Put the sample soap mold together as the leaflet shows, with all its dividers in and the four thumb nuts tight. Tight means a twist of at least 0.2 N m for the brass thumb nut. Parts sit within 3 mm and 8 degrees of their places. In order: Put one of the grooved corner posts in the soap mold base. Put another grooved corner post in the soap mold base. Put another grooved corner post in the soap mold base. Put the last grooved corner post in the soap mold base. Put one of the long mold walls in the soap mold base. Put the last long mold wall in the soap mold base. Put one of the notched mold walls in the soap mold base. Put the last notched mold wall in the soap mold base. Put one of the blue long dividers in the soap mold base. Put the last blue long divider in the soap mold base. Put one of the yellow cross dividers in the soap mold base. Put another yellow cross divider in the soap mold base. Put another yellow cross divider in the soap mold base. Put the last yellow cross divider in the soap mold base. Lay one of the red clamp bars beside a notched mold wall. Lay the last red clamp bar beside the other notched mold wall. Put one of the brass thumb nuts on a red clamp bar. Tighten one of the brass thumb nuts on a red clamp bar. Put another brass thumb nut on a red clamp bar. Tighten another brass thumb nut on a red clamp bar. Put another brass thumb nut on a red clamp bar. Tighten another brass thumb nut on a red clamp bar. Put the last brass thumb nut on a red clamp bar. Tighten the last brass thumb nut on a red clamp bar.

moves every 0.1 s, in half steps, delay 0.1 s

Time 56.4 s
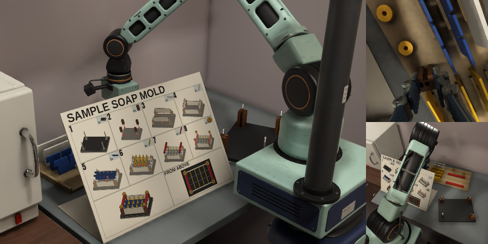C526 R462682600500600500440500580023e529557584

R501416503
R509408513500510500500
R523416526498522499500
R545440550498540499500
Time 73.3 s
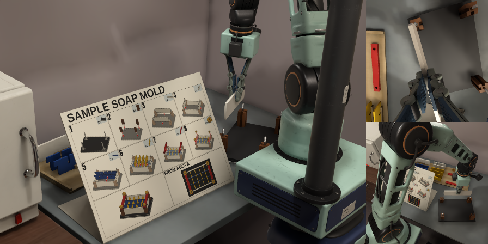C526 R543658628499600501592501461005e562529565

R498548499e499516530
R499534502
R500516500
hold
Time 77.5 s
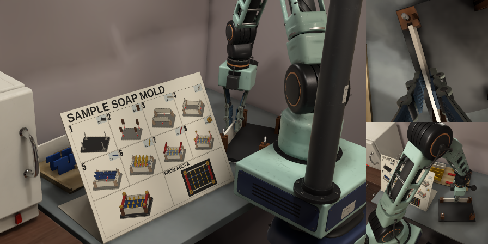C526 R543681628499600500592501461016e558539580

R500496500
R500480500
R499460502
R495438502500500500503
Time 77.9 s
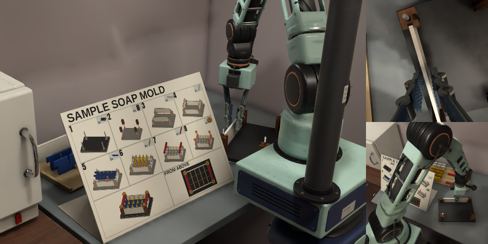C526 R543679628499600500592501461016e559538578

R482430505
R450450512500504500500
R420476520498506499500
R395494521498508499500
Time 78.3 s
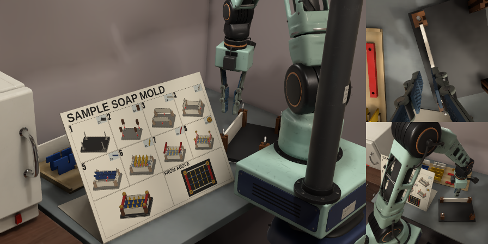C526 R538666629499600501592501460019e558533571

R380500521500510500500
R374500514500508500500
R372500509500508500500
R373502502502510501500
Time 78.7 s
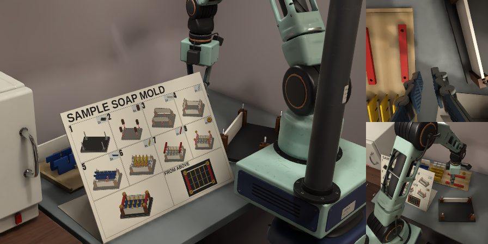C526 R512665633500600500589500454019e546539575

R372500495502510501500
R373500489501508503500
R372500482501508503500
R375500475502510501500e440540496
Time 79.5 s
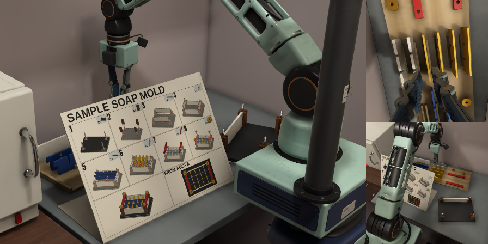C526 R457665625500600500581500442019e517557573

R387504445502510501500
R394520439501508503500
R407536443501508503500
R432540457499506502500
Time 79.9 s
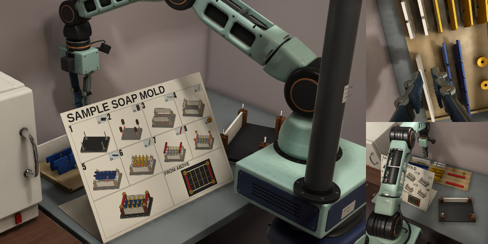C526 R432667612500600500577500436019e503571568

R459532474
R481516489
hold
R500500500
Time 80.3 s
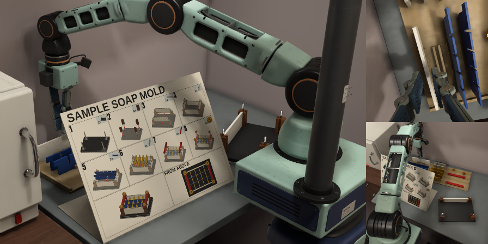C526 R422674606500600500575500434019e496582565

hold
R502502501
R499508502
R499518502500502500500
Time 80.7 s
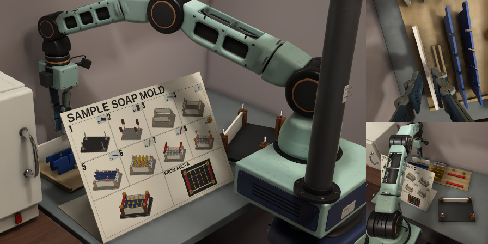C526 R422674606500600500575500434019e496581565

R500534500
R500542500
R500536500
R500522500
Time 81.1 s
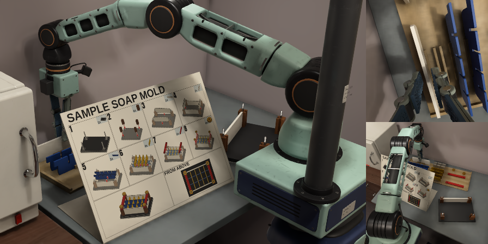C526 R422681606500600500575500433019e495585566

R500510500
hold
R500500500
R500500500500500500481
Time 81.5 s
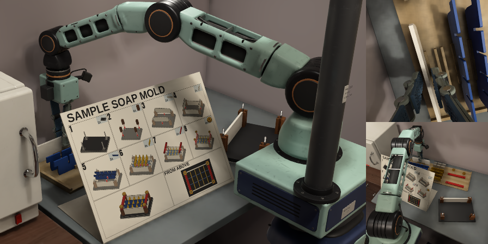C526 R422684606500600500575500433019e495587566

R500500500
hold
hold
hold
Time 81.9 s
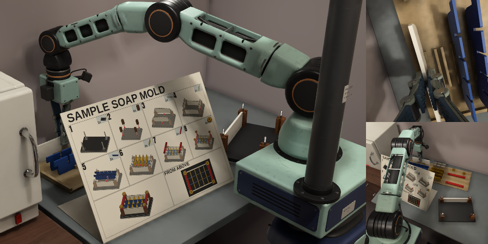C526 R422684606500600500575500433005e495587566

hold
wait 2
R500482500
R500460500
R500430500
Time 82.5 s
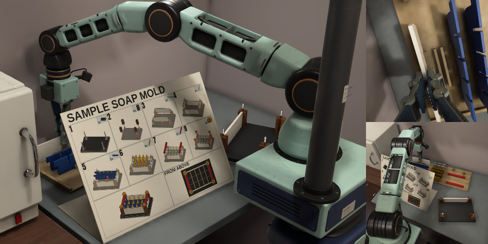C526 R422682606500600500575500433005e495586566

R504412502
R514404507
R533414515500498500500
R563440532500496500500
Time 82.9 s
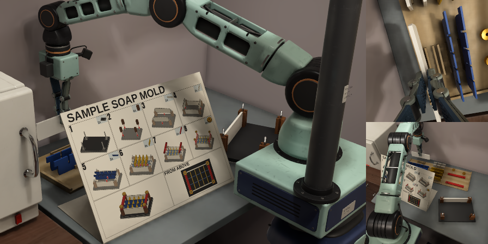C526 R423665606499600500575501433005e498576564

R590468544498494499500
R607488550498492499500
R615496552500492500500e569436523
R616500550501494498500
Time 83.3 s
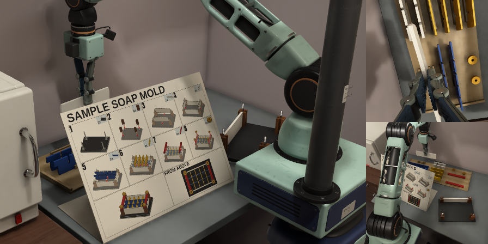C526 R441656615499600500578501437005e510560567

R618500549501492498500
R620500545499492497500
R622498542498494499500
R619498538500494500500
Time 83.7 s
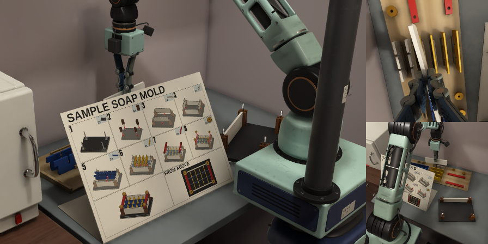C526 R467656626499600500581501442005e525548571

R623500535501492498500
R625500530501492498500
R625500525500492500500
R626498519500492500500
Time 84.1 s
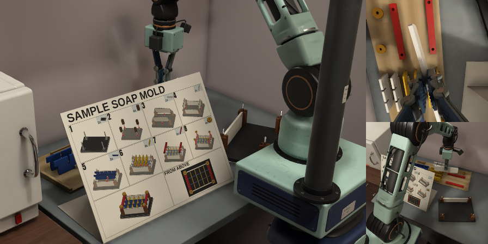C526 R494656634499600501584501446005e538541572

R626500513499494497500
R626500504499494497500
R628500496501492498500
R628498485500492500500
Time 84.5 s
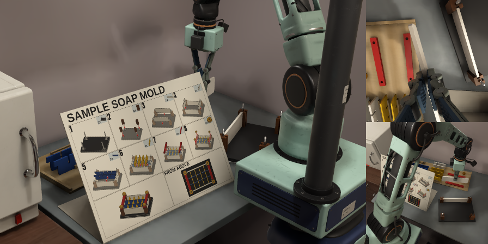C526 R522656637499600501587501451005e551535571

R625498475498492499500
R616500459499494497500
R613500447501494498500
R603500436500492500500
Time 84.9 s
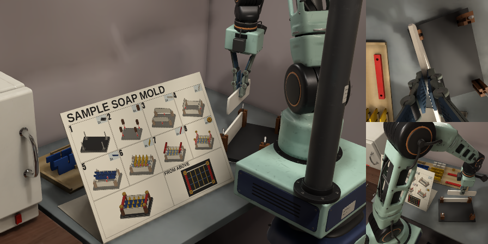C526 R550656632499600501590501456005e563530565

R590500432498494499500
R560504447499496497500
R535512463
R516532481498498499500
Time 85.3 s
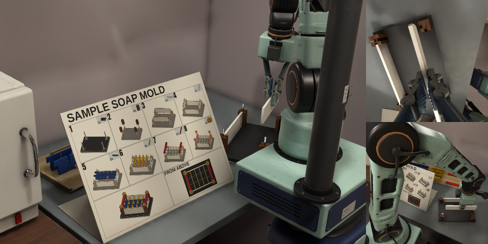C526 R569657619498600502592502461005e570525555

R504550495e507514537
R499548502
R499534502
R500518500
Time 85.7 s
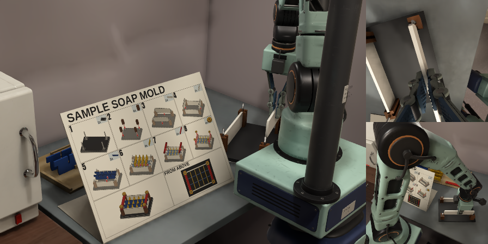C526 R571665617499600500592501462005e571527561

hold
hold
hold
R498500499
R499502497
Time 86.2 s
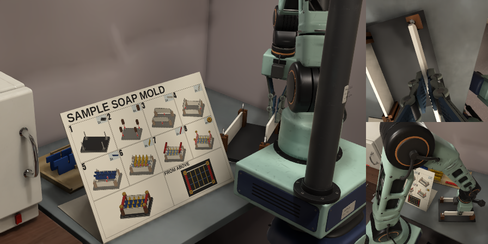C526 R571668617499600501592501462005e571528563

R501506498
R500508500
R500510500
R500510500
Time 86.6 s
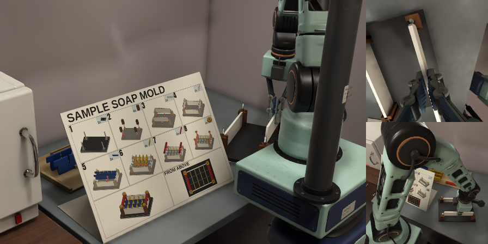C526 R571669616499600501592501462005e571528564

R501512498
R500512500
R500510500
R500510500
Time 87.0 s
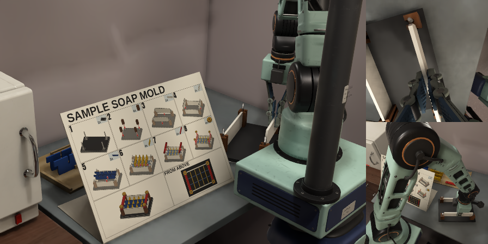C526 R571672616499600501592501462005e571529566

R498512499
R498512499
R500510500
R500510500
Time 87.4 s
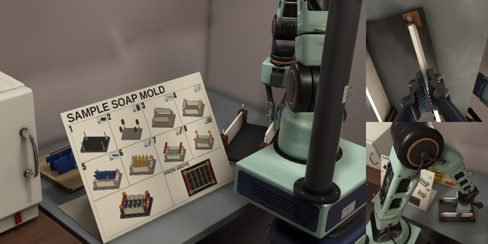C526 R571674616499600501592501462005e571530568

R500510500
R500510500
R500512500
R500512500
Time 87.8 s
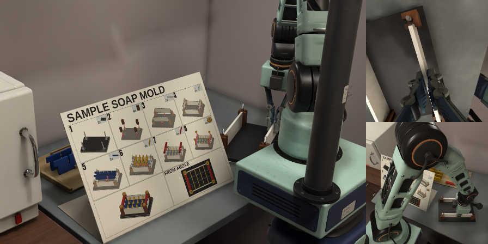C526 R571676616499600501592501462005e571532570

R500510500
R500510500
R500510500
R500512500
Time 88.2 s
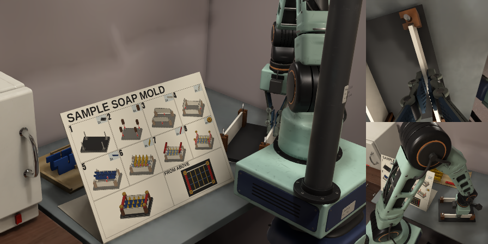C526 R571679616499600501592501462005e571533572

R500512500
R500510500
R500508500
R500500500
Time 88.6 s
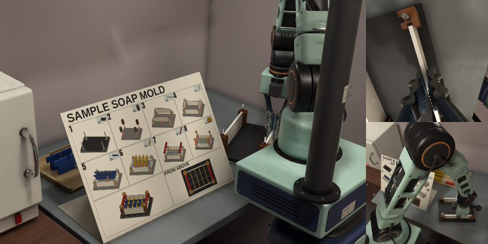C526 R571681616499600501592501462005e571534574

hold
hold
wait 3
R500500500500500500514
R500500500500500500510
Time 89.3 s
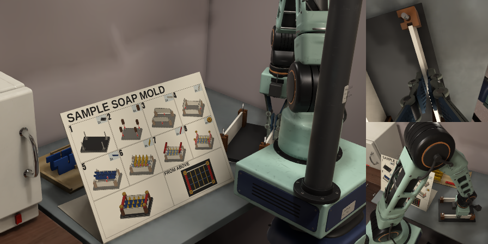C526 R571681616499600501592502462005e571534574

hold
hold
hold
R500486500
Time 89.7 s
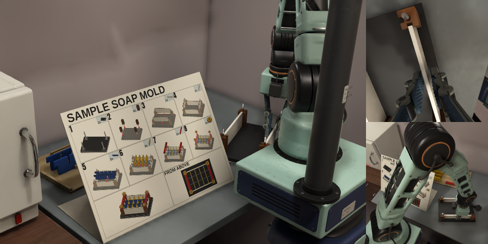C526 R571681616499600501592502462016e571534574

R500470500
R497448501
R493430506500500500503
R475440519500502500500
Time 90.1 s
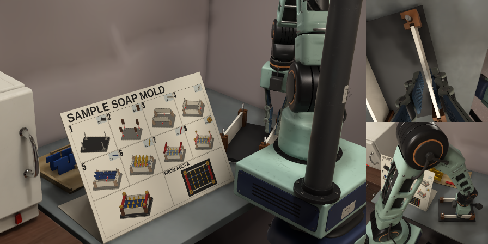C526 R571675616499600501592502462016e571531569

R451466534498506499500
R425486551498508499500
R404496559500508500500
R393500558500508500500
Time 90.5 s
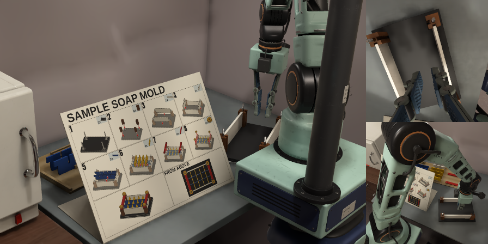C526 R560666623499600501591501458019e566529565

R389500554500510500500
R388500547500510500500
R386500540502510501500
R385502534502510501500
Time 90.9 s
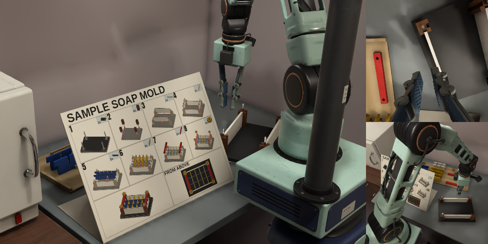C526 R536665635500600500588500452019e554536573

R381500528502510501500
R381500519502508501500
R380500510501508503500
R381500504501510503500
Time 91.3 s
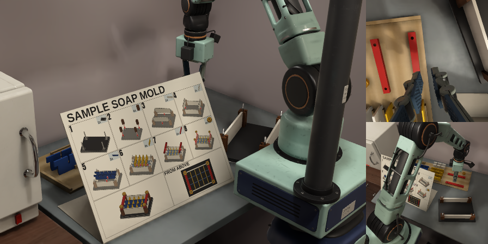C526 R510665641500600500584500445019e541543577

R381500499502510501500e446538506
R376502491500510500500
R382504484500510500500
R384518479502508501500
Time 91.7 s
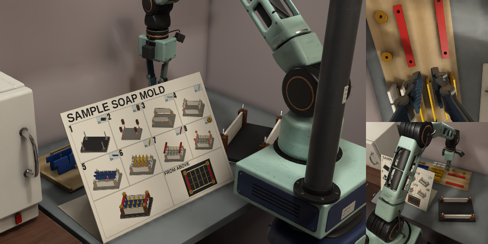C526 R483665640500600500579500439019e528552578

R396534476502508501500
R421538481501506503500
R449532487501504503500
R477518493
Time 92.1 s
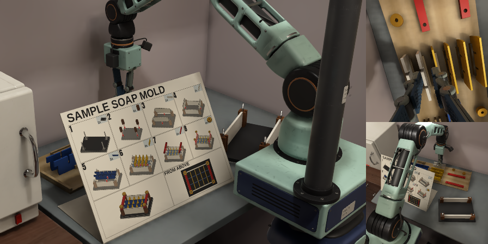C526 R460671635501600500575499434019e515564577

R493508497
hold
hold
hold
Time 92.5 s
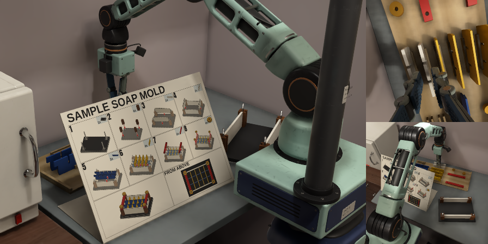C526 R457674634500600500575500434019e513566577

hold
R500508500
R499518502
R499532502
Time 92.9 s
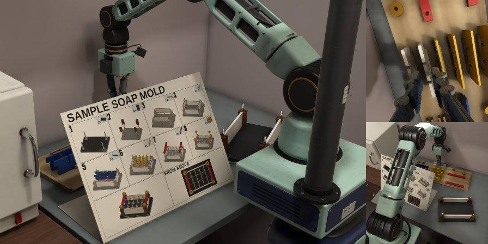C526 R457675634500600500575500434019e513566577

R502540501
R503538499
R500524500
R500512500
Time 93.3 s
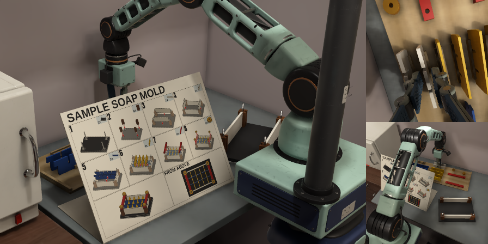C526 R457683634500600500575500434019e512570579

hold
hold
R500498500500500500481
hold
hold
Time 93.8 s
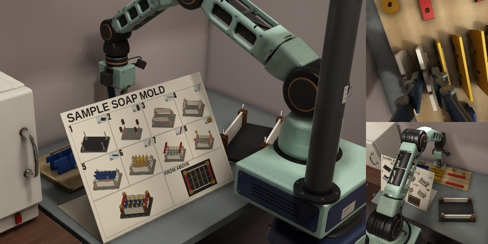C526 R457684634500600500575500434019e511571579

hold
hold
hold
hold
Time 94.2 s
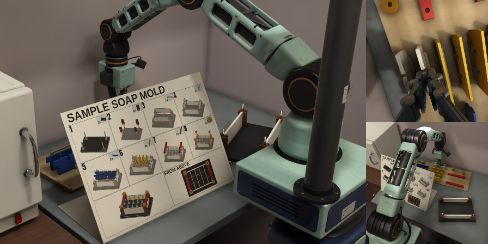C526 R457684634500600500575500434005e511571579

hold
R500482500
R499462502
R500434500
R502414501
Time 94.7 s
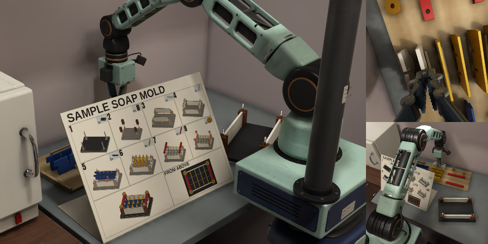C526 R457680634500600501575501434005e512569578

R514404502500492500500
R531412504498482499500
R565440506498466499500
R595468509498450499500
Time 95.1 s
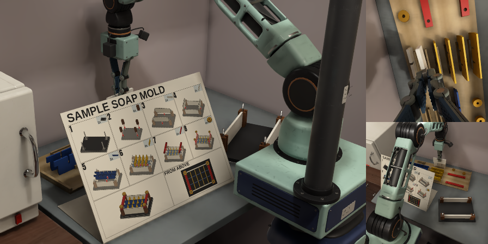C526 R461660635499600501579501439005e518558575

R615486505498440499500
R623496498498436499500
R625500488500432500500
R623498478500432500500
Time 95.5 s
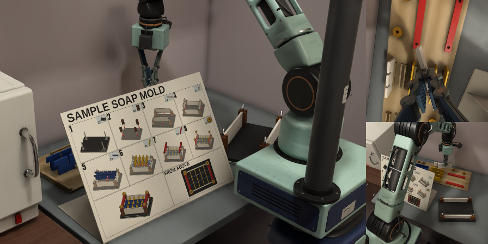C526 R485656636499600501598501478005e534545575

R621498468499432497500
R617500458499432497500
R613500447499432497500
R609498436498432499500
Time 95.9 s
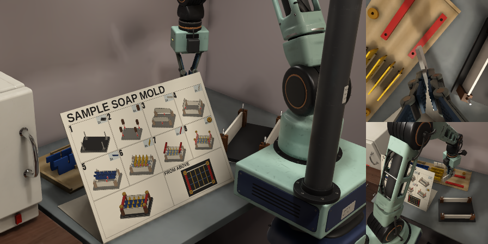C526 R511656630499600501596501530005e551534569

R602500429498432499500
R596500423499434497500
R587500419499436497500
R575500420498442499500
